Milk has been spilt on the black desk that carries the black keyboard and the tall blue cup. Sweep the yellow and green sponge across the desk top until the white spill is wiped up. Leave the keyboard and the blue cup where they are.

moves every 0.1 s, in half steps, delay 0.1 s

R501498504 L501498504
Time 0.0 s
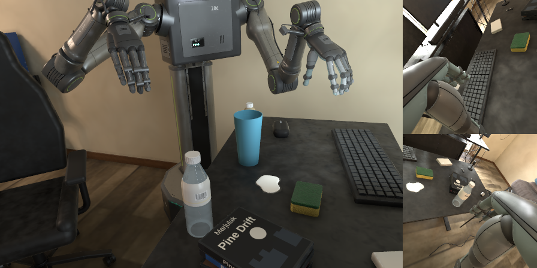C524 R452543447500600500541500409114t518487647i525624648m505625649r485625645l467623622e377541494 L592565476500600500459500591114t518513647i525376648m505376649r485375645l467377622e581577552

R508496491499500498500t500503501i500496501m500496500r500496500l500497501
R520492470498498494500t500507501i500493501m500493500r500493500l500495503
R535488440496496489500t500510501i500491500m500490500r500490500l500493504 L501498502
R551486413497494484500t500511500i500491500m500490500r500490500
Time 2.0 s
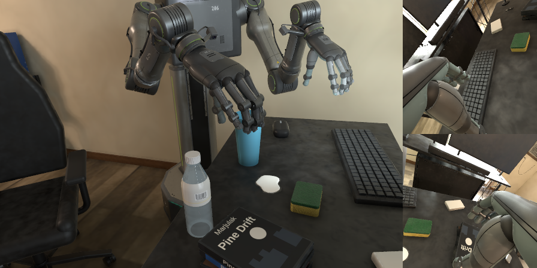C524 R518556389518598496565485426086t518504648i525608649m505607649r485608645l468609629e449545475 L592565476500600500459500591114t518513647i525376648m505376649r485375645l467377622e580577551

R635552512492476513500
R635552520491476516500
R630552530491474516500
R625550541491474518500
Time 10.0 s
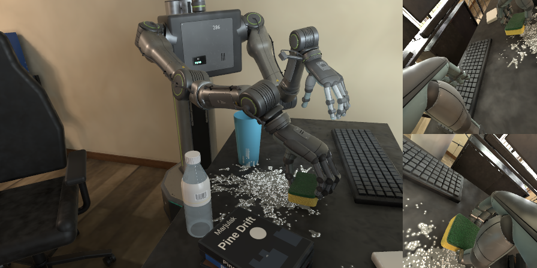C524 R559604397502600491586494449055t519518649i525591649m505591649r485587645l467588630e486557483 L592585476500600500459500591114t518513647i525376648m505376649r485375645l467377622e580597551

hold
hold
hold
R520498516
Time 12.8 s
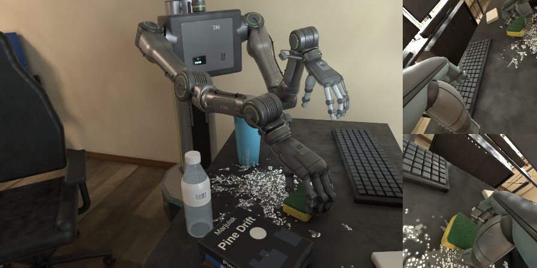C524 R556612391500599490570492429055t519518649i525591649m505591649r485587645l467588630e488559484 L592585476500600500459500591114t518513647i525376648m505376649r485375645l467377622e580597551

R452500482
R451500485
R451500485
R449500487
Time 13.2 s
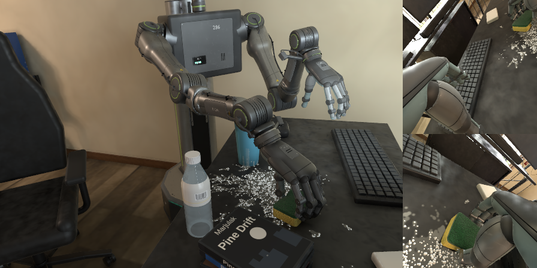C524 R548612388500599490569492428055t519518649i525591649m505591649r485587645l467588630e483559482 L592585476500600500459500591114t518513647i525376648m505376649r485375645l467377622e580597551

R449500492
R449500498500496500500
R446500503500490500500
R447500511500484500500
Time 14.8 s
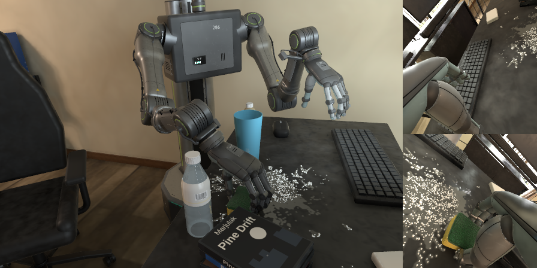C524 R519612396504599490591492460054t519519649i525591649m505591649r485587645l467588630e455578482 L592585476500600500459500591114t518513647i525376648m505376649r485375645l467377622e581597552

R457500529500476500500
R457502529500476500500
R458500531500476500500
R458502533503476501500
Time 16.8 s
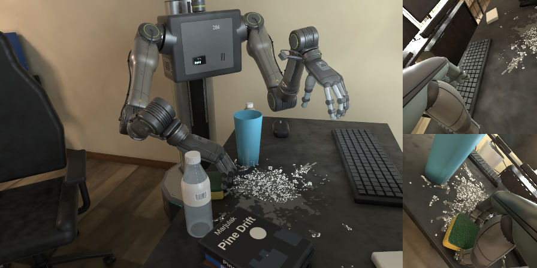C524 R499612418507599492600493498054t518519648i525591649m505591649r485587645l467588630e433589488 L592585476500600500459500591114t518513647i525376648m505376649r485375645l467377622e581597551

hold
hold
hold
hold
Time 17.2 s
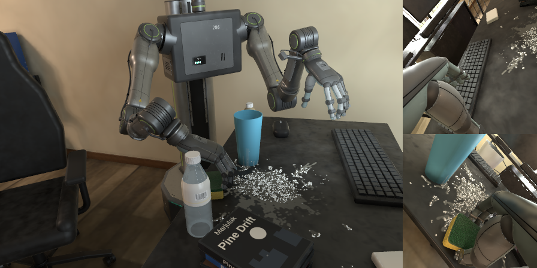C524 R499612418507599493600493498054t518519648i525591649m505591649r485587645l467588630e433589488 L592585476500600500459500591114t518513647i525376648m505376649r485375645l467377622e581597551

R496500520500508500500
R494500534500516500500
R490500547500516500500
R492500551
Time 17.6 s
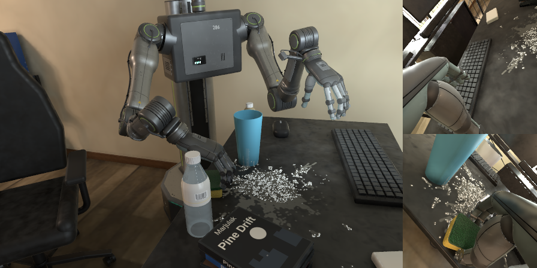C524 R499612420507599492600493494054t518519648i525591649m505591649r485587645l467588630e431591490 L592585476500600500459500591114t518513647i525376648m505376649r485375645l467377622e580597551

R497502554
R503500554500502500500
R513500551
R524500547502504499500
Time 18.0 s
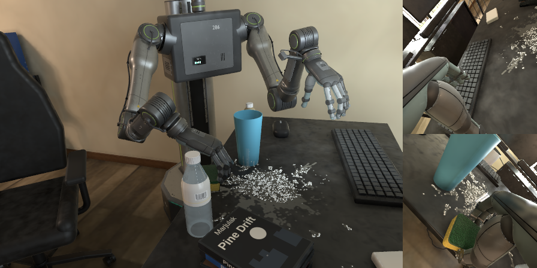C524 R498612429506599491599493489054t518519648i525591649m505591649r485587645l467588630e428596495 L592585476500600500459500591114t518513647i525376648m505376649r485375645l467377622e581597551

R535500537502508499500
R544500525502514499500
R549500515500518500500
R551500506500520500500
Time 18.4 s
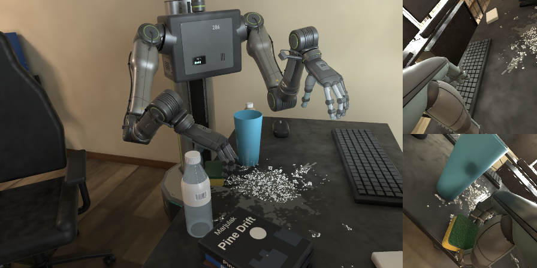C524 R503612434506599492598493484055t518518648i525590649m505591649r485587645l467588630e431600498 L592585476500600500459500591114t518513647i525376648m505376649r485375645l467377622e581597551

R549500501500518500500
R547500497500514500500
R545500496500506500500
R544500494500498500500
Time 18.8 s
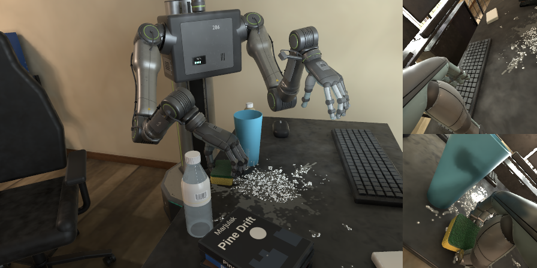C524 R511612434505599491597493475055t518518648i525590649m505590649r485587645l467588630e439602500 L592585476500600500459500591114t518513647i525376648m505376649r485375645l467377622e581597551

R542500494499488498500
R542498494499478498500
R542498494499470498500
R542500494500464500500
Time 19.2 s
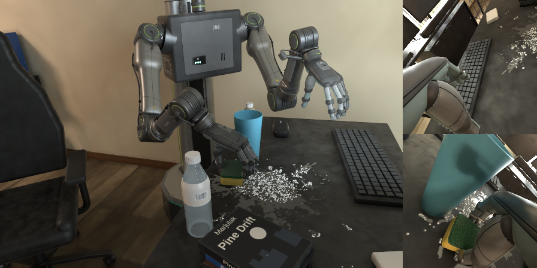C524 R518612432506599492598493482055t518518649i525590649m505590649r485587645l467588630e445600498 L592585476500600500459500591114t518513647i525376648m505376649r485375645l467377622e581597551

R540498495500458500500
R539498496500454500500
R539498496499452498500
R537498496499452498500
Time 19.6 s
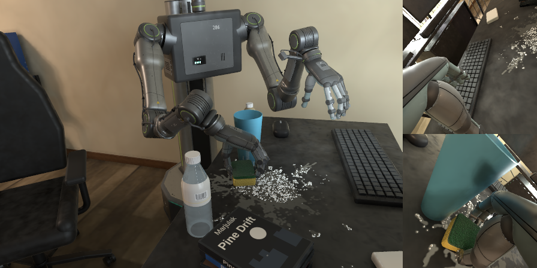C524 R524612431507600494600493506055t518518649i525590649m505590649r485587645l467588630e451594493 L592585476500600500459500591114t518513647i525376648m505376649r485375645l467377622e580597551

R537498498499454498500
R538498500500456500500
R540500501500462500500
R542500505500468500500
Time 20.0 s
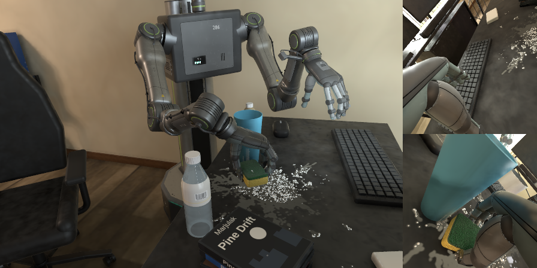C524 R530612430509599495596493529055t519518649i525590649m505590649r485587645l467588630e459586488 L592585476500600500459500591114t518513647i525376648m505376649r485375645l467377622e580597551

R540500508498474501500
R539498510498478501500
R540498512500480500500
R540500514500482500500
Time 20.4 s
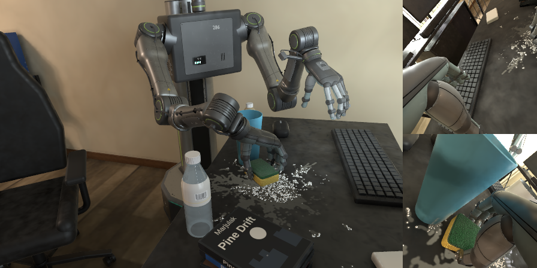C524 R537612431509600497589493546055t519518649i525590649m505590649r485587645l467588630e467579486 L592585476500600500459500591114t518513647i525376648m505376649r485375645l467377622e580597551

R540498512
R540500512499492498500
R540498506499498498500
R537500498500502500500
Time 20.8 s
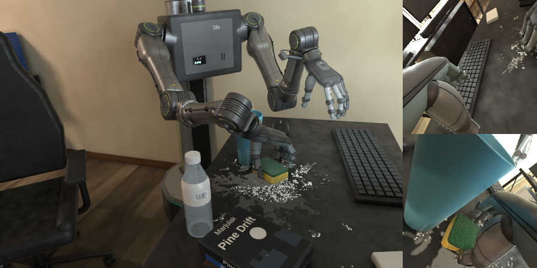C524 R544612433510599497585493552055t519518649i525590649m505590649r485587645l467588630e473575485 L592585476500600500459500591114t518513647i525376648m505376649r485375645l467377622e580597551

R527498485500508500500
R516498473500512500500
R506500466499518498500
R500498462499520498500
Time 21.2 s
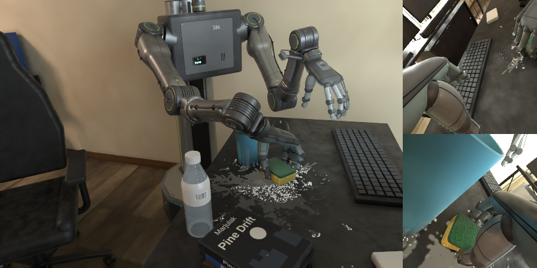C524 R548612430509600497587493548055t519518649i525591649m505590649r485587645l467588630e477570484 L593585476500600500459500591114t518513647i525376648m505376649r485375645l467377622e580597551

R500500462500522500500
R502498461498522501500
R504498463498522501500
R506498462497522499500
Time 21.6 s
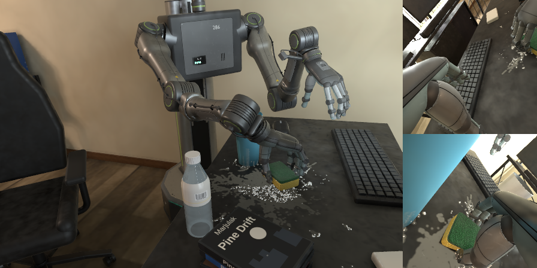C524 R549612423509600496593493537054t519518649i525591649m505591649r485587645l467588630e477566483 L592585476500600500459500591114t518513647i525376648m505376649r485375645l467377622e580597552

R509500463499524498500
R509498463499526498500
R507498464500526500500
R501500466498526501500
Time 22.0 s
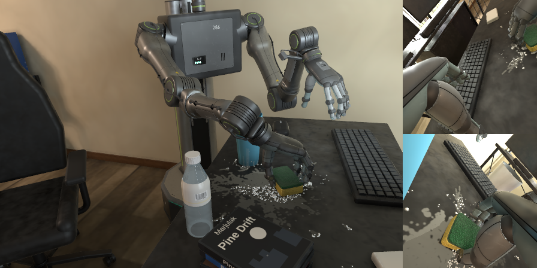C524 R550612417509599495597493524054t519518649i525591649m505591649r485587645l467588630e478562481 L592585476500600500459500591114t518513647i525376648m505376649r485375645l467377622e580597551

R493498466498526501500
R482500470498524501500
R469498477499522498500
R461500484499520498500
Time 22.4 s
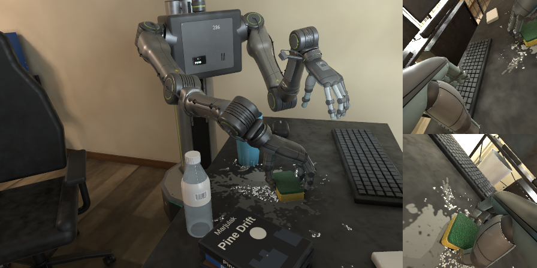C524 R549612411507600494599493510054t519518649i525591649m505591649r485587645l467588630e478559480 L592585476500600500459500591114t518513647i525376648m505376649r485375645l467377622e580597551

R453500490500516500500
R448500496500514500500
R448500501500510500500
R448500507
